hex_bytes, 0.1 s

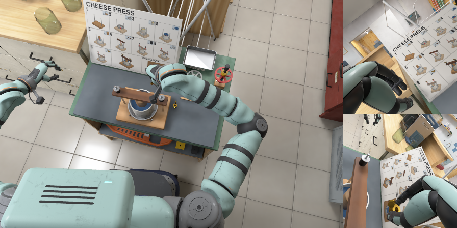R -61 790 361, 0 100 0, -59 0 80, 6, tips 13 26 104, 13 51 105, 6 37 55. L -456 866 435, 30 89 35, -23 42 -88, 15, tips 13 -25 104, 18 -53 105, 4 -53 105. Base. Camera 1069, 0 96 29, 100 0 0

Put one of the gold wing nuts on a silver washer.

8DB8CA7EB80280671AFFF80080080080080080080180080F800800800800800800CF2800800800800800800800800800800800800
